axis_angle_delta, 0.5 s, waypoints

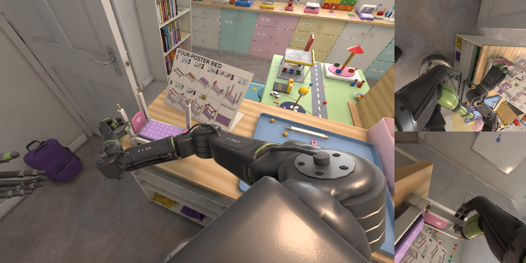R 620 -85 144, 55 -81 -18, 83 56 2, 14, tips 15 30 124, 24 59 125, 6 59 126, -10 43 57, -22 42 52. L 504 175 247, -24 -96 -18, -18 -14 97, 96, tips 15 12 123, 21 -106 124, 4 -106 125, -13 -107 122, -28 -104 102. Base. Head -37 49. Camera 86 -45 618, 51 -39 -76, -61 -80 0

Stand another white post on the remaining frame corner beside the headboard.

right position: 0.0 0.0 -0.9; rotation: -0.74 -0.67 0.03 0.4; gripper: 0.0; thumb: 0.1 0.4 0.0; index: 0.0 -0.2 -0.1; middle: 0.0 -0.2 -0.1; ring: 0.0 0.0 0.0; little: 0.0 0.0 0.0
left position: 0.0 0.0 0.0
base: 0.0 0.0 0.0
